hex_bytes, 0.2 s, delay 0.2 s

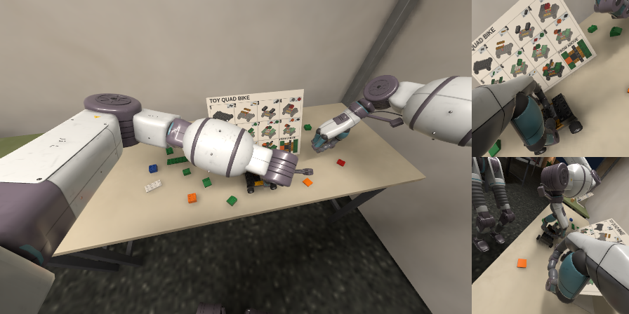R 347 477 428, 0 100 1, -99 0 -16, 0, tips 23 50 131, 30 65 134, 9 54 83. L 112 563 354, -3 100 -2, 15 -1 -99, 14, tips 25 -34 133, 26 -80 135, 9 -56 78. Base. Head 6 51. Camera 605, 0 77 63, 100 0 0

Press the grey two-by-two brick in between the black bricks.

800800800800800800FFF7F07888387F786C83C8008008008048037CB800800800FFF800800800800800800800800800800800800800800
